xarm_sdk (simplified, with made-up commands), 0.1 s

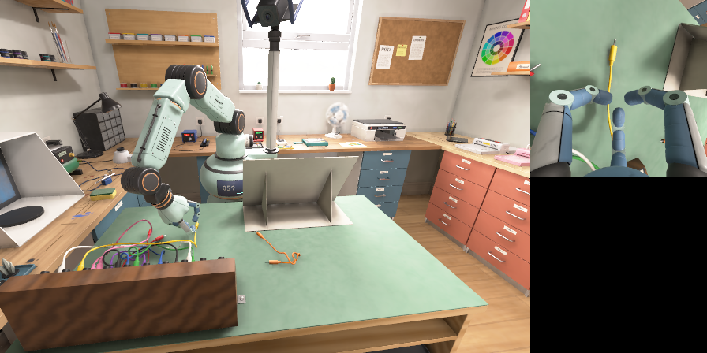R 422 -137 877, -39 38 -84, 29 91 29, 20, tips 0 -18 133, 15 9 133, -15 9 132. Base. Camera 1140 12 1339, -92 13 -38, 13 99 1
arm.set_servo_cartesian([422.3, -137.1, 876.8, 161.2, -27.7, 171.5])
arm.set_gripper_position(119)
arm.move_thumb(0.0, -18.4, 132.5)
arm.move_index(15.2, 9.0, 132.7)
arm.move_middle(-15.3, 9.0, 132.4)
base.move(0.0, 0.0, 0.0)

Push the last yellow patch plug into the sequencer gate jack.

arm.set_servo_cartesian([419.2, -134.3, 865.8, 160.8, -28.3, 171.8])
arm.set_gripper_position(120)
arm.move_index(15.4, 9.2, 132.8)
arm.move_middle(-15.8, 8.5, 132.9)
